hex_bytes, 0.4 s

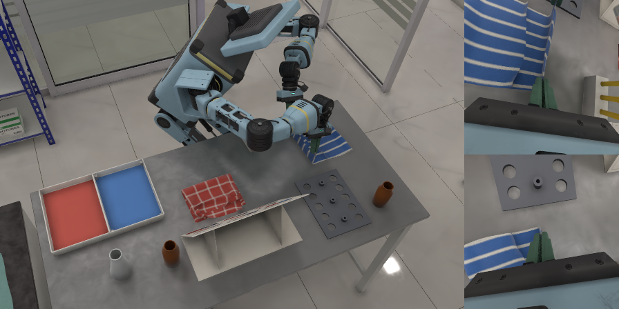R 398 1437 1161, -3 93 -37, -90 -18 -40, 3. L 315 1435 1348, 9 81 -58, -90 -19 -39, 3. Base. Camera 2361, 3 79 62, 100 -4 0

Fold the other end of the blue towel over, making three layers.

800800800800800800F27800800800800800800F38AE7A2D808
